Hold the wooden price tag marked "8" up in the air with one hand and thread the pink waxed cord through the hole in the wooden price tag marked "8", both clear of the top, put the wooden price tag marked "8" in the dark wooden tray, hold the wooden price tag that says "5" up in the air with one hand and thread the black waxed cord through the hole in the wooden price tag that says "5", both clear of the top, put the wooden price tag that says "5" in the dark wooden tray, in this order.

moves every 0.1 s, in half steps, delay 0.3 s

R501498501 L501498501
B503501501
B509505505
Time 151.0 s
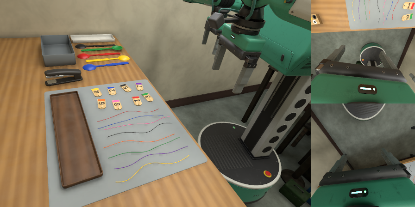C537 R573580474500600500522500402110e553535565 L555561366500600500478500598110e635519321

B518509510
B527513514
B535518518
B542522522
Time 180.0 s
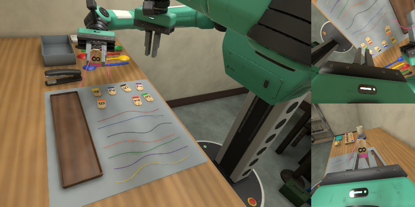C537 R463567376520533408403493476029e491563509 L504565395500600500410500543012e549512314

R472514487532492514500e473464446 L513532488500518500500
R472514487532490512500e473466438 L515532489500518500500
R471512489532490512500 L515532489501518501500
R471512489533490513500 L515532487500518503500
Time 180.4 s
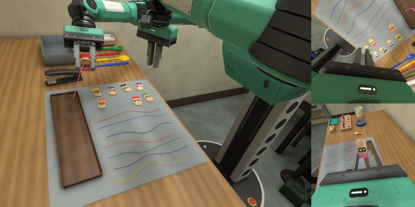C537 R456571373522556420406490467029e485555498 L506573393500600500417500555012e549516310

R471512489533490513500 L515532487500516500500
R471512489532490514500 L513532488500516500500
R471516491532490514500 L515530489500518500500
R472522496532490514500 L515530489500520500500
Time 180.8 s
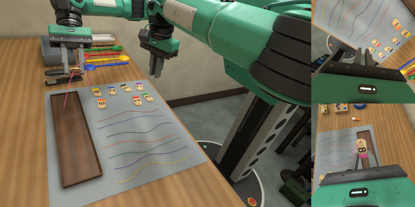C537 R450574371522574436410491458029e481549488 L509579391499600500424500565012e550519308

R470528500532492514500 L513532488500518500500
R471536504532492512500 L515532487500518500500
R474552513529492511500 L515532489500518500500
R476566521526492511500e502502466 L515532489500518500500
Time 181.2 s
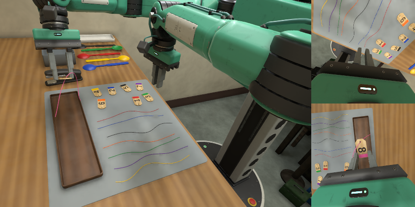C537 R443578369518589458414493449029e478542474 L511587388500600500434500575012e550524305

R481574530521492508500 L515532489499518501500e505514490
R486572535515494508500 L513532488500518500500e505516490
R487566542510498505500 L513530488500518500500e508516485
R485554549506498503500 L515534487500518500500
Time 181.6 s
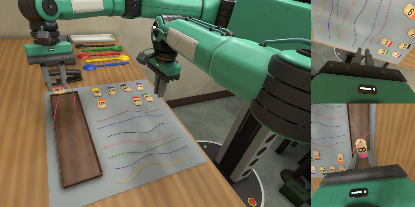C537 R436592373511598482418498442029e478541463 L514595385500600500447500585012e552529301

R485544552504498502500 L516536488501516501500
R485534554 L516538485501514501500
R485532554 L518536484500510500500
R485528552 L513532488500506500500
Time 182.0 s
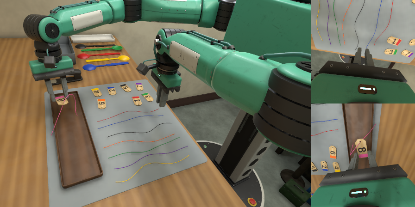C537 R432605381509599488420500440029e478546467 L517602383500600500457500590012e553532299

R488522540 L512524492
R493514525 L509514492
R498504513
Re500494497 L504500499
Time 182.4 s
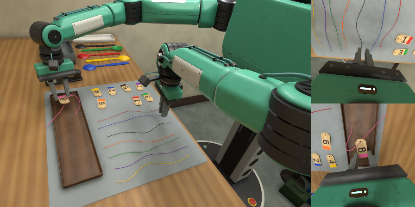C537 R428613393508599489420500440029e479549474 L520610380500600500465500594012e555537296

hold
hold
hold
R503502497
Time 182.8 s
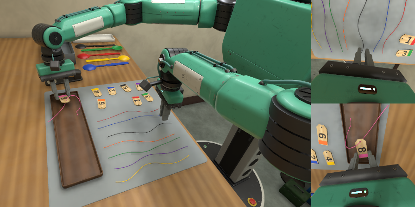C537 R427615396508599489420500440029e479549477 L520612379500600500465500594012e555538296

R503508497
R502512496
R500510497
R501506499
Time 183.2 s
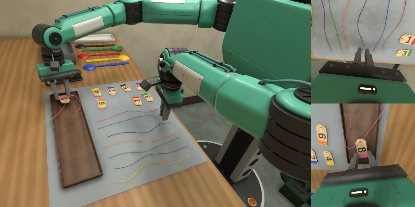C537 R427616396508599489420500440029e479549477 L520612379500600500465500594012e555538296

R503502500
R503500500
R503498500500502500510
R503498500500502500508
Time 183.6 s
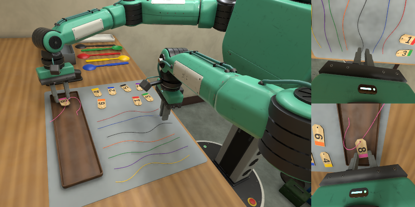C537 R426618396508599489420500440029e479551476 L520612379500600500465500594012e555538296

R503498500500500500500
hold
hold
hold
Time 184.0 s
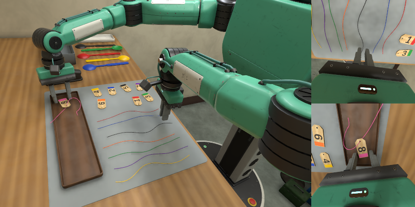C537 R426619396508599489420500440037e479551476 L520612379500600500465500594012e555538296

R501482501
R500464506500500500505
R501446513
R510440520501500501500
R539458535503498503500
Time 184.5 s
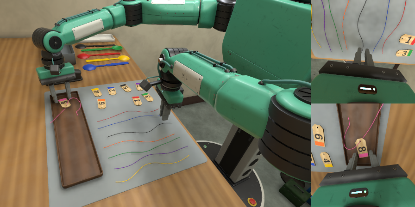C537 R426616396509599489420500440037e479550476 L520612379500600500465500594012e555538296

R567480547504498504500e511486569
R580494552506498503500e516486574
R582500552506498503500
R584504551507498505500
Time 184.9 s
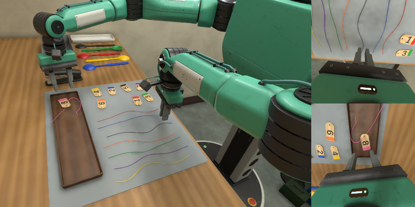C537 R432607402507599490420500440042e481545488 L520612379500600500465500594012e555538296

R582502552507498505500
R582502552507498502500
R584502551507498502500
R584506551506498503500e528496555
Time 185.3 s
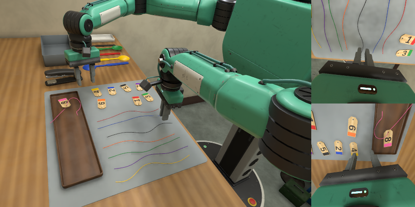C537 R449607414503600494421499439042e486544505 L520612379500600500465500594012e555538296

R581510551506498503500e529492552
R571518543504498502500
R559526536
R541526525
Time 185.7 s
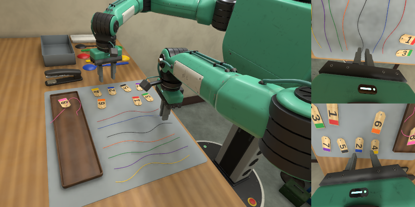C537 R467608426500600498422499437042e492543518 L520612379500600500465500594012e555538296

R526518514
R514508506
hold
hold
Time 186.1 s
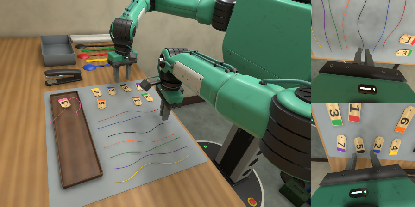C537 R478613433500600500422500437042e496545524 L520612379500600500465500594012e555538296

hold
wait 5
R501510499501500501500 L506506500
R500522500501498501500 L507516502
R500524500 L508522503
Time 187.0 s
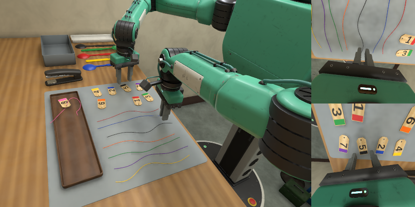C537 R478614434500600500422500437042e497545524 L520612379500600500465500594012e555538296

R500518500 L510524502
R501512499 L507518499
R503508500 L503510500
R503502500 L501504499
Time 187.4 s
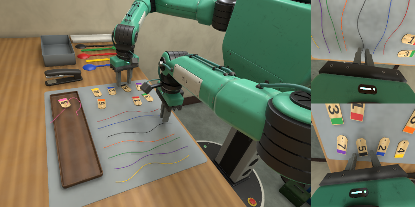C537 R478619434500600500423500436042e496546524 L522616380500600500465500594012e555541296

hold
hold
hold
L503502500
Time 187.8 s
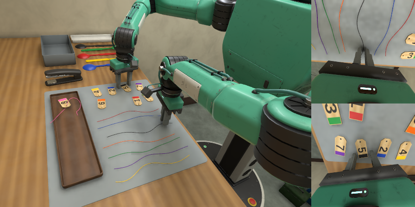C537 R478620434499600500423500436042e496547524 L522619380500600500465500594012e555542296

L503506500499498501500
L503508500
L503508500
L503510500
L501498499
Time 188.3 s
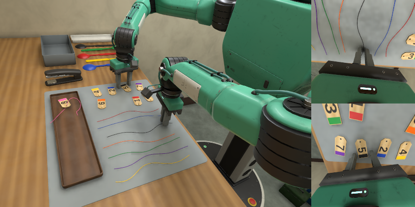C537 R478620434499600500423500436042e496547524 L522620380499600500464500593012e555543296

R501498499
hold
hold
L503498500
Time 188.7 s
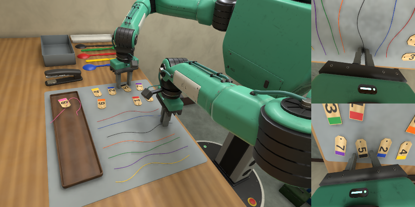C537 R478620434500600500423500436042e496547524 L522620380499600499464500593012e555543297

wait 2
L501500499
R501498499500500500460 L501500499500500500488
R501498499500500500460
R503498500500500500461
R503498500 L503500500
hold
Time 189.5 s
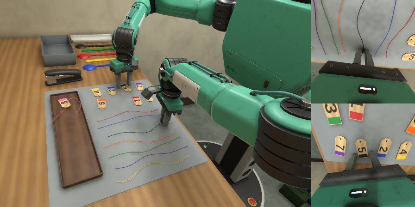C537 R478620434500600500423500436030e496547524 L522620380500600499464500593002e555543297

hold
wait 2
R504476496493502498500 L503484500
R505454490485504495500 L501466499
R507444481478506490500 L495446494500492500500
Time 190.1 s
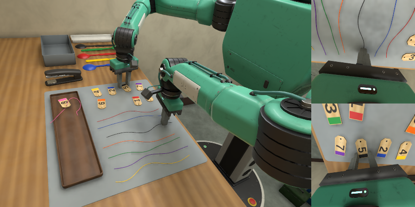C537 R478620434500600500423500436029e496547524 L522620380499600499464500593000e555543297

R510446467472508487500 L486434488501482499500
R511452458467510487500 L481436482501478499500
R511458452467510487500 L480444481501476499500e509466489
R512460451467510487500 L480446481501474499500
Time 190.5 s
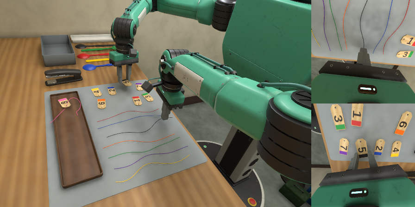C537 R479611431505599487421496439029e499545527 L521612379500600499460500592000e555540296

R511460452467510487500 L480446481501472499500
R510460451468510486500 L480446481501472499500
R510460451468510486500 L478446479500474500500
R511462452467510487500 L477444480500474500500
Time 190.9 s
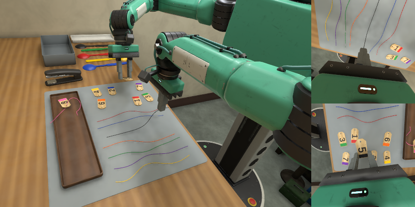C537 R481601419514590459415490449029e502545531 L515598375501600501441500581000e558531293

R511460452467510487500e503502503 L475446482501474499500
R511458452467508487500 L473444482503474500500
R508456452467508487500 L473446482501474499500
R508458452467510487500 L470444481501474499500
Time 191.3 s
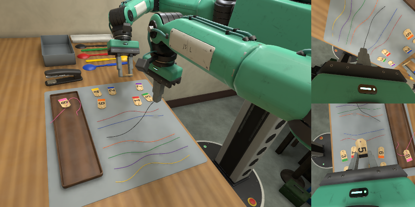C537 R483592409519576438410488458029e502546532 L510586370501600502426500567000e560525292

R509458454467510487500 L467444484500474500500
R509456454467510487500 L464444484500474500500e496468514
R509456454467510487500 L464442484500474500500
R508456455467510487500 L461442484501474499500
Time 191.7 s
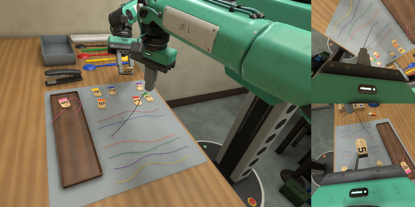C537 R484583398521556420406488468029e502549531 L502574366501600503414500550000e560520293

R509456457467510487500 L460442485503474500500
R509456457467510487500 L461442487500474500500
R509456457467510487500 L465442494500476500500
R508456458468508486500 L474452510500482500500
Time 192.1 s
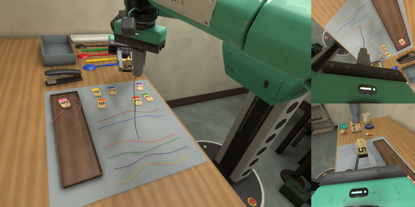C537 R485575390519535408403491477029e502552530 L494562363502600504406500534000e559515295

R508460461469508487500 L485464522500490500500
R506470471476508492500 L493478522
R505480482486504496500e502544482 L499488514
R503488492493502498500 L503494506
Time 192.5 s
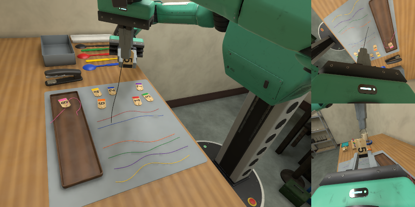C537 R487565379514507401401498486029e501564525 L487551365501600505402501518000e556509302

hold
hold
hold
hold
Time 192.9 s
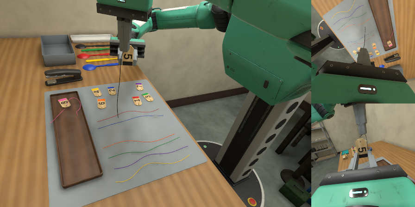C537 R487562377512500401401500488029e501570523 L486549367501600505402500518000e555508304

hold
hold
hold
hold
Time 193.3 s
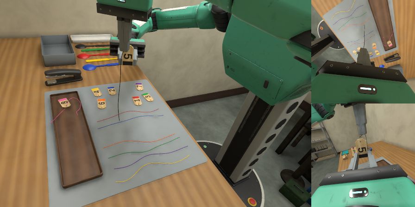C537 R487562377512500401401500488029e501570523 L486549367501600505402500518000e555508304

hold
hold
hold
hold
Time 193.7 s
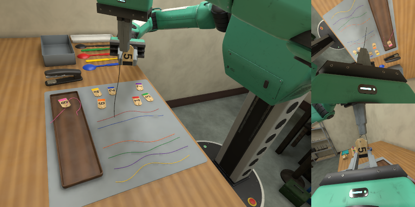C537 R487562377512500401401500488029e501570523 L486549367501600505402500518000e555508304

hold
hold
hold
hold
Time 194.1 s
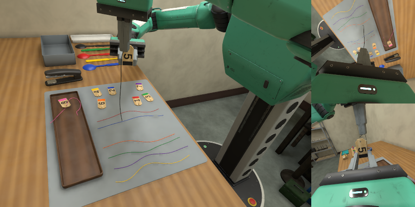C537 R487562377512500401401500488029e501569523 L486549367501600505402500518000e555508304

hold
hold
hold
hold
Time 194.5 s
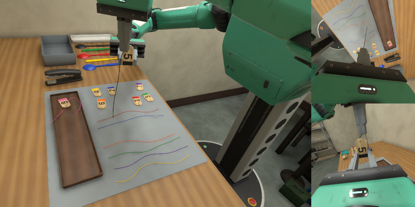C537 R487562377512500401401500488029e501569523 L486549367501600505402500518000e555508304

hold
hold
hold
hold
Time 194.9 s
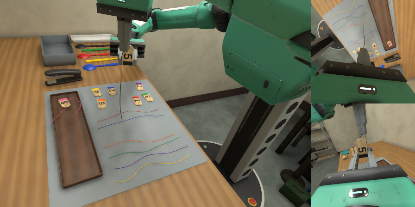C537 R487562377512500401401500488029e501569523 L486549367501600505402500518000e555508304

hold
hold
hold
hold
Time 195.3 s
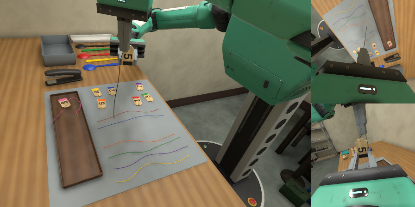C537 R487562377512500401401500488029e501569523 L486549367501600505402500518000e555508304

hold
L504502499504492502500e503500494
L507506499508482500500
L510508499510476499500
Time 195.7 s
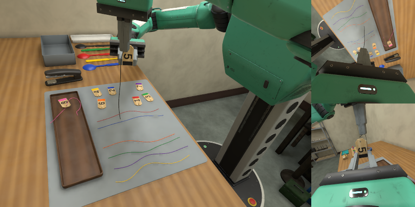C537 R487562377512500401401500488029e501569523 L486549367501600505402500518000e555508304

L510508502510476499500
L508508506508478500500
L507506505508482500500
L506504503506490500500
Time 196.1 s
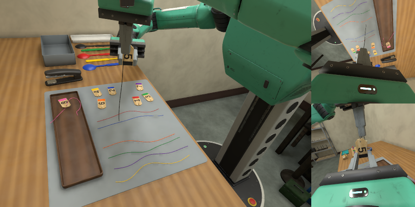C537 R487562377512500401401500488029e501569523 L487551367500599512400500502000e557509301

L503500503
hold
hold
hold
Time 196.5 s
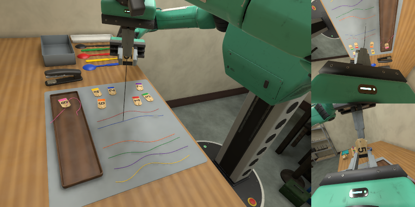C537 R487562377512500401401500488029e501569523 L488552368498599515400499493000e558510299

hold
hold
hold
hold
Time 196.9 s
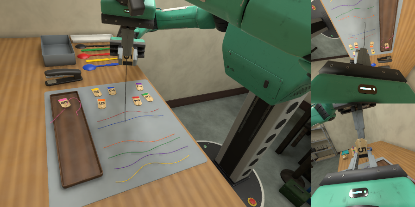C537 R487562377512500401401500488029e501569523 L488552368498599515400499494000e558510299

hold
hold
hold
hold
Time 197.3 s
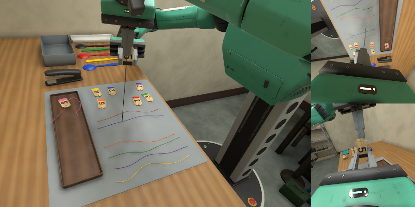C537 R487562377512500401401500488029e501569523 L488552368498599515400499494000e558510299

hold
hold
hold
hold
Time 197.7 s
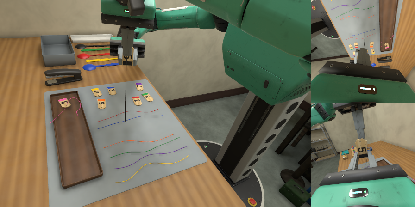C537 R487562377512500401401500488029e501569523 L488552368498599515400499494000e558510299

hold
hold
hold
hold
